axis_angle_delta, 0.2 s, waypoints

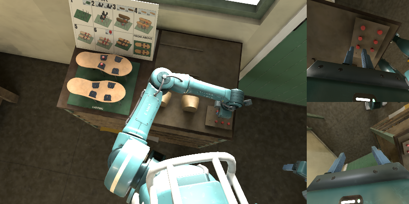R 327 -362 1038, 0 -1 -100, 0 100 -1, 80. L 458 -13 906, 0 1 -100, -95 -31 -1, 24. Base. Camera 97 150 1951, 23 12 -97, 48 -88 0

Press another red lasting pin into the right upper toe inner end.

right position: 0.0 0.0 0.0
left position: 0.0 -0.2 -0.5; rotation: -0.62 -0.78 -0.09 0.3
base: 0.0 0.0 0.0
